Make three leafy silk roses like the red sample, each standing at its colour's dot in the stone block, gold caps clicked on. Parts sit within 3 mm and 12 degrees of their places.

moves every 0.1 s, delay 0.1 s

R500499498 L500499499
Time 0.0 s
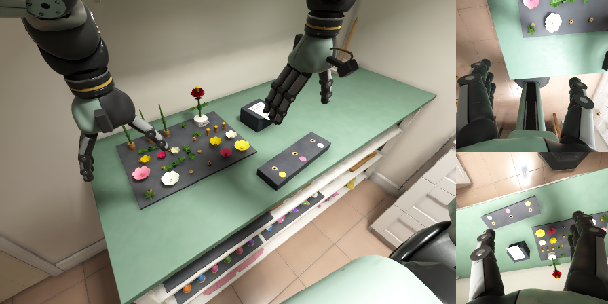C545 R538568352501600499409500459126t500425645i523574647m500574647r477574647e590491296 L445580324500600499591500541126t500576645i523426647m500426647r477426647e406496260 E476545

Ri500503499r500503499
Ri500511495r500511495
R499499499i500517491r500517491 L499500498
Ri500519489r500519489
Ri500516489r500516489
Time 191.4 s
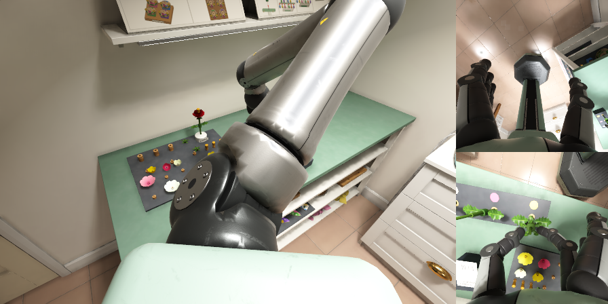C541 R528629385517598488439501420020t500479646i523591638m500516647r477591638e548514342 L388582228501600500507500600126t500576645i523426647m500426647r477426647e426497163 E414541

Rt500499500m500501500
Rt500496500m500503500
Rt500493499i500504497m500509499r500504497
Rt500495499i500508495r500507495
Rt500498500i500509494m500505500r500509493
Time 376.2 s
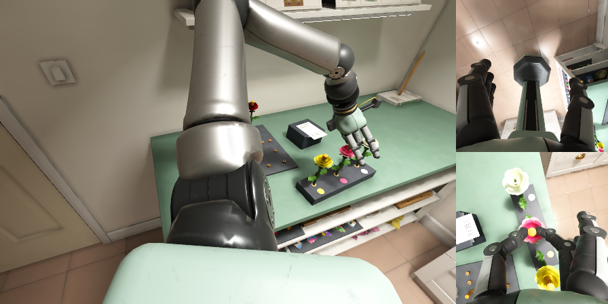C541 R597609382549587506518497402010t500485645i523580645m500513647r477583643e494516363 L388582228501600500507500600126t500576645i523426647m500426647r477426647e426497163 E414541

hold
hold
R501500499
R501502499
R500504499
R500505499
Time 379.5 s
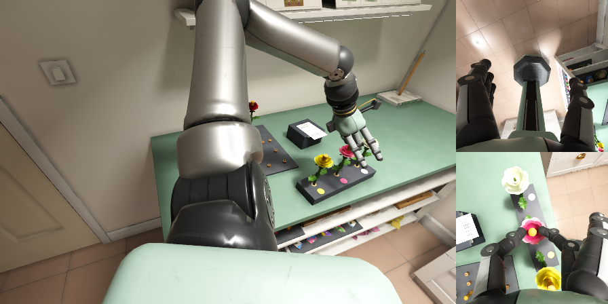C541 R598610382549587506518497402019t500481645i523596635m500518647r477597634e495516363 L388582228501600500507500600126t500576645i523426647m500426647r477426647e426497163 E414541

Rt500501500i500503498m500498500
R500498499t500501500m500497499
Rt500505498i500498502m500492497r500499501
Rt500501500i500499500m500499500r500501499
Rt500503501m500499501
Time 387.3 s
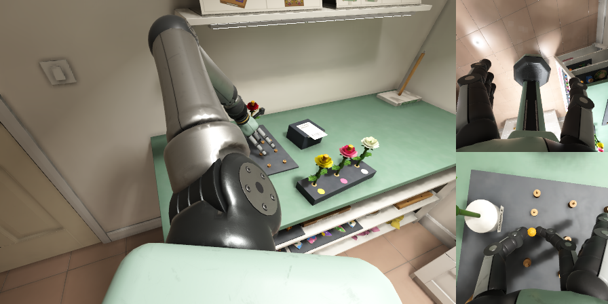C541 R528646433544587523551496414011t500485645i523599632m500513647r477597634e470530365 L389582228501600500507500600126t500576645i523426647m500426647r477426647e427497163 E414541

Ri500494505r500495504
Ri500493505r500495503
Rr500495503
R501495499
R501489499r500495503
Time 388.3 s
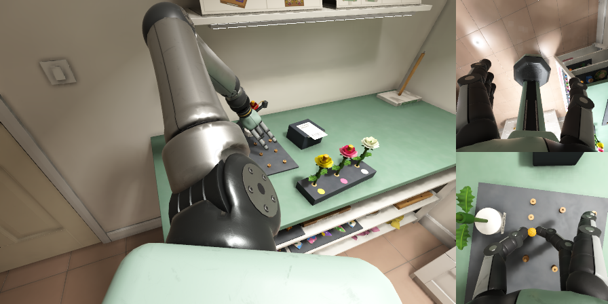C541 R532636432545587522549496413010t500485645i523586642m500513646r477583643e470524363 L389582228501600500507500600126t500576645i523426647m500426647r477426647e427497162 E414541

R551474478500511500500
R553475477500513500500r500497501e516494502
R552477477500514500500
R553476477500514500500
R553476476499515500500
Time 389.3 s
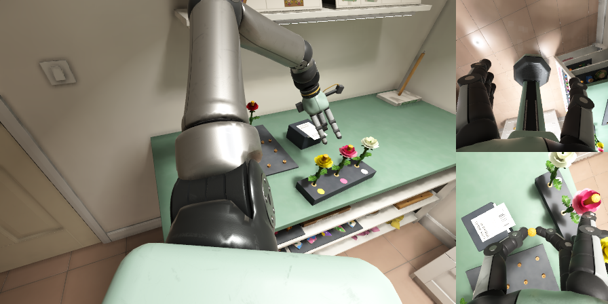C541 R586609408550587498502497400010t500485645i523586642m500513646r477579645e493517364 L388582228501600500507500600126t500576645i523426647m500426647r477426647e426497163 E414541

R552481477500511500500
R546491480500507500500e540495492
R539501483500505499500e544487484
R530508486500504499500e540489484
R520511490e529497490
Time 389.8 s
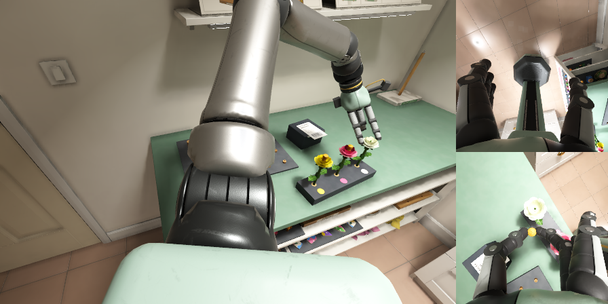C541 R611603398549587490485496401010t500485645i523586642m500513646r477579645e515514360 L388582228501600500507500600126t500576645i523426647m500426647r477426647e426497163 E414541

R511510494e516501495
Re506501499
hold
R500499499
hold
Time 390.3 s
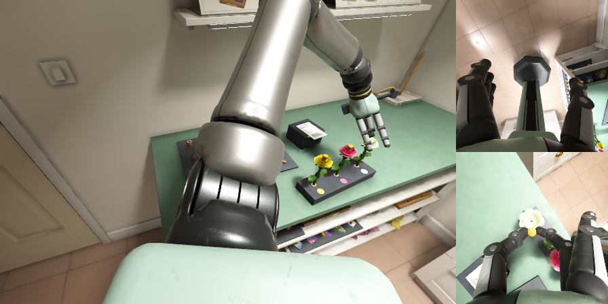C541 R617607395549586489484496401010t500485645i523586642m500513646r477579645e523513357 L388582228501600499507500600126t500576645i523426647m500426647r477426647e426497163 E414541

R501500499
hold
hold
hold
R500500499
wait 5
R507501499501500501500
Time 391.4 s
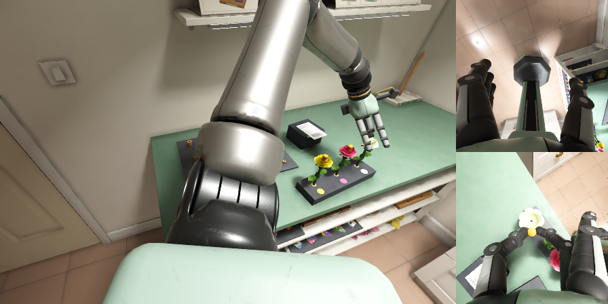C541 R616607395549586489484496401010t500485645i523586642m500513646r477579645e523513357 L388582228501600500507500600126t500576645i523426647m500426647r477426647e426497163 E414541

R512503497501500502500
R514504496501500502500
R513503496
R508501497
R504500498501500500500
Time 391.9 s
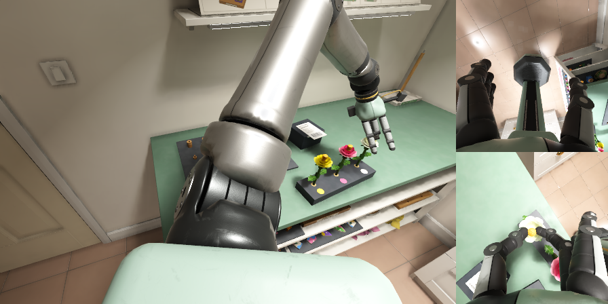C541 R621609395547588490484497401010t500485645i523587642m500513646r477579645e531513354 L388582228501600500507500600126t500576645i523426647m500426647r477426647e426497163 E414541

hold
hold
hold
R501501499
R500503500
R500504500
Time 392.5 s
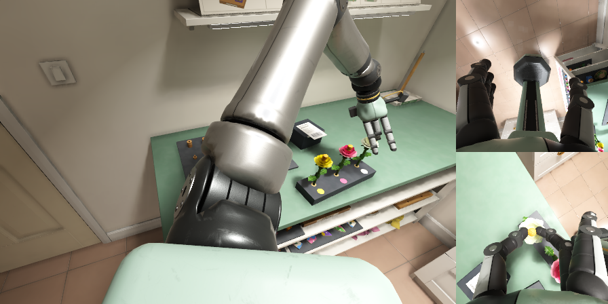C541 R622609394547588490484498401010t500485645i523587642m500513646r477579645e533513353 L388582228501600500507500600126t500576645i523426647m500426647r477426647e426497163 E414541

R501504499
R501503499
hold
hold
hold
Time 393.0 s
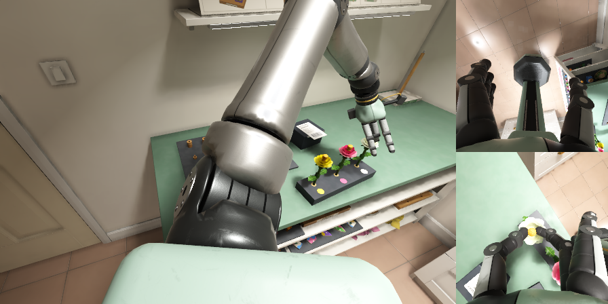C541 R622611395547588491484498401010t500485645i523587641m500513646r477579645e533514353 L388582228501600500507500600126t500576645i523426647m500426647r477426647e426497163 E414541

Rt500503499i500501499m500495498
Rt500499500i500501500m500499500
Rm500501500
Rt500499500i500501499
Rt500499500m500501500
Rt500499500m500501500
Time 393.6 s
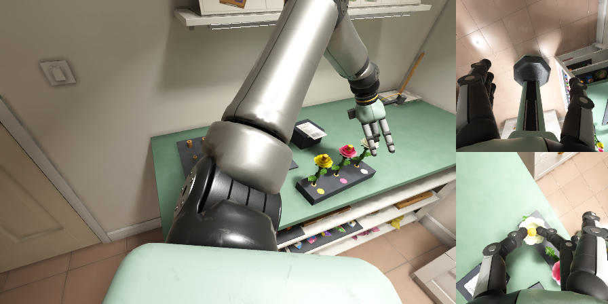C541 R622611395547588491484498401013t500484645i523586641m500514647r477579645e533514353 L388582228501600500507500600126t500576645i523426647m500426647r477426647e426497163 E414541

Rt500497500m500503500
Rm500503500
Rm500503500
hold
R501498498t500501500i500501499m500501500r500502499
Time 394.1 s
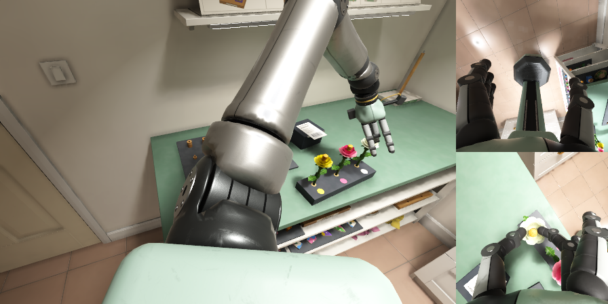C541 R622611395547588490484498401019t500481645i523586641m500517647r477579645e533514353 L388582228501600500507500600126t500576645i523426647m500426647r477426647e426497163 E414541

R501496498t500501500i500508495m500499500r500512494
R501494499i500516488r500524485
R500493499
R500493498t500504499i500507494m500495498r500510492
R500495498t500501500i500504496m500499500r500504496
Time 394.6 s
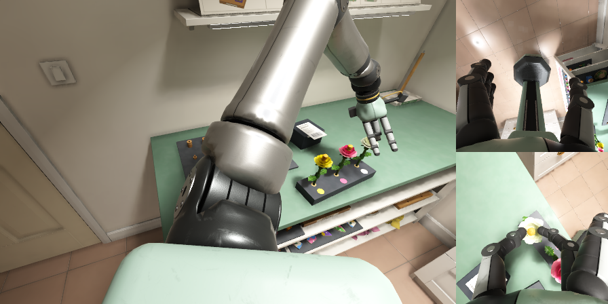C541 R622609394547588491484498401017t500482645i523599632m500517646r477600632e533513353 L388582228501600500507500600126t500576645i523426647m500426647r477426647e426497163 E414541

Rt500502500i500503497m500498500r500503497
Rt500506498i500501499m500492497r500502498
R501499499t500502500i500503497m500499500r500504497
Rt500504500m500498501
Rt500502501m500499502
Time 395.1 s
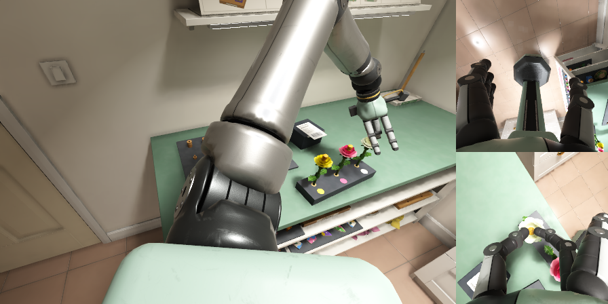C541 R622608394547588491484498401008t500486644i523599633m500511645r477600632e532512352 L388582228501600500507500600126t500576645i523426647m500426647r477426647e426497163 E414541

Rt500501500m500498500
Rt500506498i500502499m500491496r500497502
Rt500501500i500504496m500499500r500500499
R501500499t500504499i500503498m500494498r500499501
R501502499t500506497i500497502m500491496r500496503
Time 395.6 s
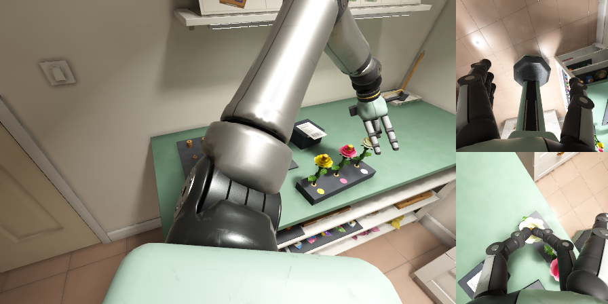C541 R622608394547588491484498401000t500490644i523600631m500507645r477601630e532512352 L388582228501600500507500600126t500576645i523426647m500426647r477426647e426497163 E414541

R501504499t500498501i500502498m500503502r500502499
R500506499i500502498m500505502
R500508499t500497502
R500509499m500503501
R500511499499500501500t500496502m500502501
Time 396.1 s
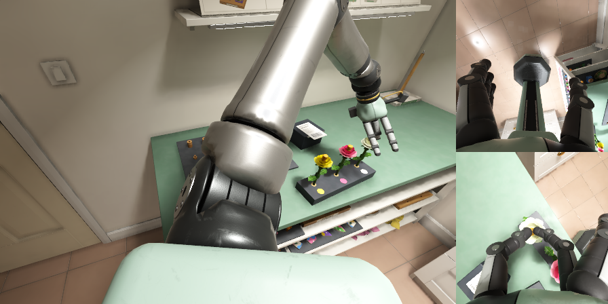C541 R622609394548587491484499401001t500491643i523602629m500510646r477603629e533513353 L388582228501600500507500600126t500576645i523426647m500426647r477426647e426498163 E414541

R500513500t500495503
R501499500500500500500t500495503m500501501
R499499500500500501500t500494503
hold
Rm500499500
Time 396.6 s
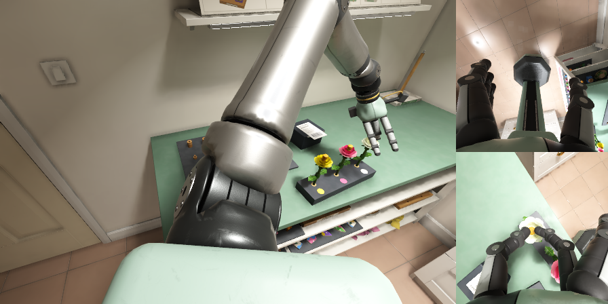C541 R622609394548587490483498401006t500488645i523602629m500512647r477603629e533513353 L388582229501600499507500600126t500576645i523426647m500426647r477426647e426497163 E414541

hold
Rm500499499
R500501499t500496501m500501499
R499501499t500495501
R498499499t500496501
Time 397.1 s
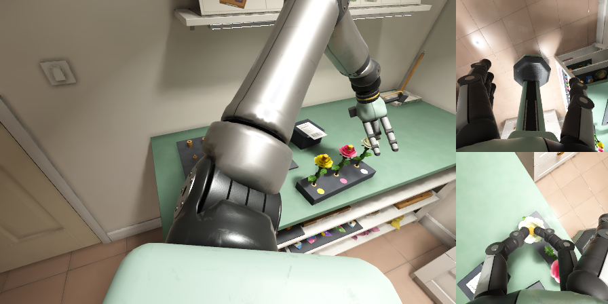C541 R622609394548587490483498401007t500486646i523602629m500511646r477603629e533513353 L388582228501600500507500600126t500576645i523426647m500426647r477426647e426497163 E414541

R499490499t500493500m500504500
R501480497499500498500t500490499m500508500
R504472490498500490500t500490499m500510500
R506471484497500484500t500492499m500511500
R506479484498500489500t500492499m500512500
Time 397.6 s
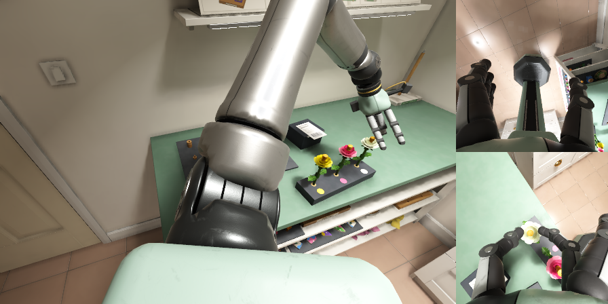C541 R622600392556582489483498401026t500476645i523602629m500520646r477603629e527509352 L388582228501600500507500600126t500576645i523426647m500426647r477426647e426497163 E414541

R505487487t500491499m500512500
R505493491t500489500m500512500
R503498495500500500500t500490500m500509500
R501500499m500506500
hold
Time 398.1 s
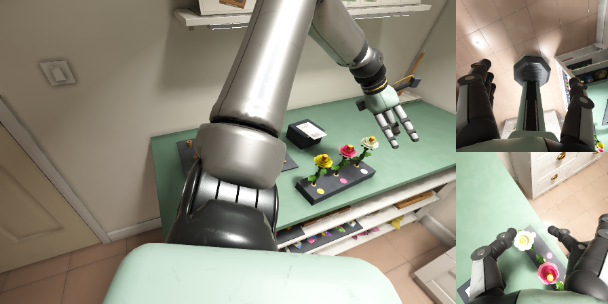C541 R624595387561578488483498401055t500463645i523602629m500536646r477603629e522506352 L388582228501600500507500600126t500576645i523426647m500426647r477426647e426497163 E414541

hold
hold
hold
hold
hold
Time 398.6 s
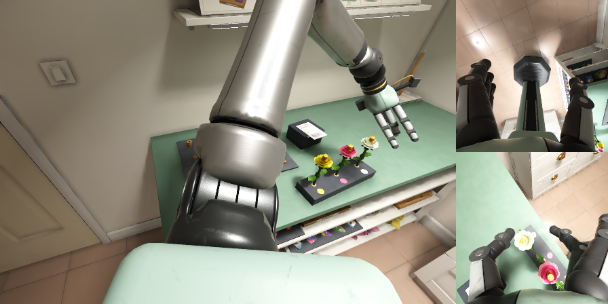C541 R624595387561578488483498401059t500461645i523602629m500538646r477603629e523506352 L388582228501600500507500600126t500576645i523426647m500426647r477426647e426497163 E414541

hold
hold
hold
hold
hold
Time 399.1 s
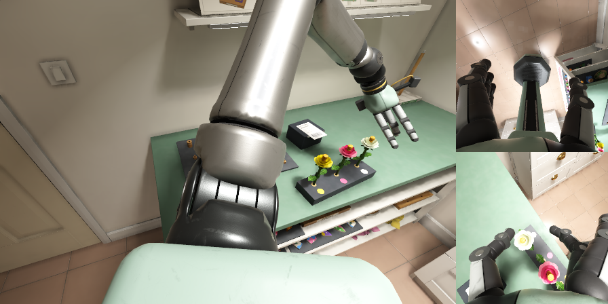C541 R624595387561578488483498401059t500461645i523602629m500538646r477603629e523506352 L388582228501600500507500600126t500576645i523426647m500426647r477426647e426497163 E414541

hold
hold
hold
hold
hold
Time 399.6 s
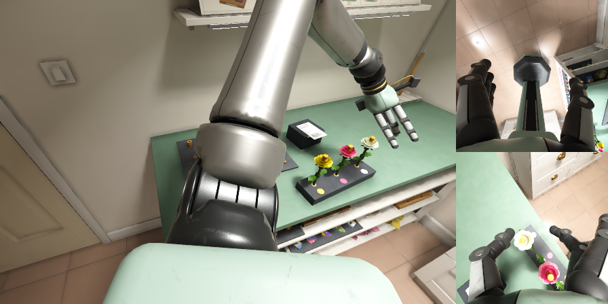C541 R624595387561578488483498401059t500461645i523602629m500538646r477603629e523506352 L388582228501600500507500600126t500576645i523426647m500426647r477426647e426497163 E414541

done
